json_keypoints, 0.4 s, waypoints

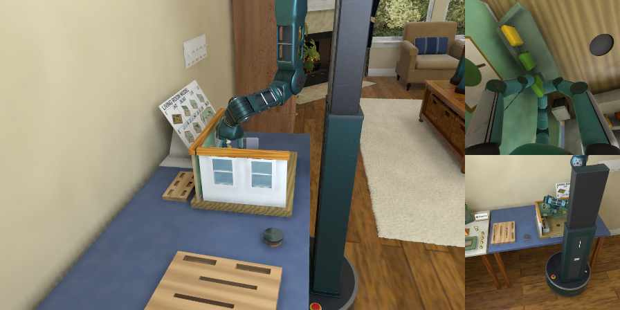R 282 109 107, 20 -16 -97, -47 85 -24, 25, tips 0 -25 152, 8 5 147, -23 13 152. Base. Camera -2 1139 631, 22 -87 -44, -97 -22 -5
{"arm": {"points": [257.8, 128.0, 222.9, 292.3, 89.7, 112.3, 271.1, 127.6, 101.6], "thumb": [0.0, -25.5, 152.0], "index": [8.5, 4.9, 146.6], "middle": [-23.1, 13.3, 151.9]}, "base": [0.0, 0.0, 0.000]}

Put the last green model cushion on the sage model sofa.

{"arm": {"points": [260.4, 130.0, 211.4, 289.9, 97.6, 98.7, 275.5, 123.1, 91.6], "thumb": [0.0, -14.4, 147.8], "index": [8.9, 4.7, 146.8], "middle": [-9.4, 5.3, 145.9]}, "base": [-0.1, 0.0, 0.000]}
